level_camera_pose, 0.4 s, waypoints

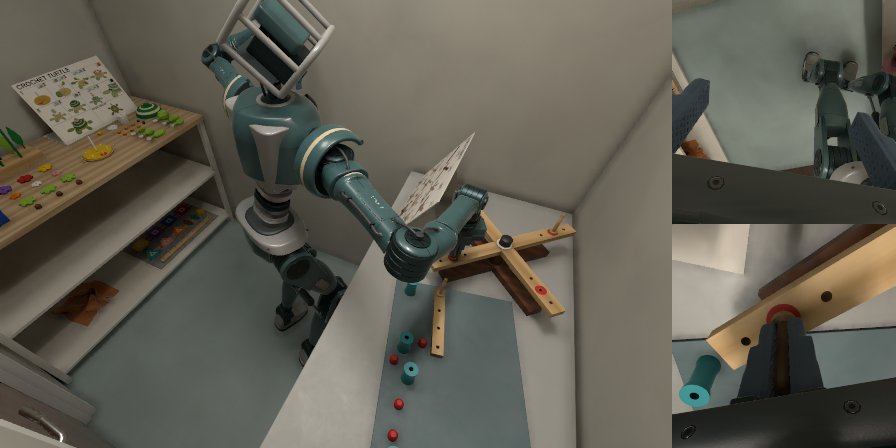R 346 745 622, 6 100 2, 100 -6 -7, 9. L -178 515 1283, 0 100 1, 60 0 -80, 110. Base. Camera 865, 0 71 70, 100 0 0
R587686405506600502600494493009 L455629571500600501560500420110 B500500500

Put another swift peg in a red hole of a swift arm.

R587689405506600502600494493000 L456629571500600501560501420110
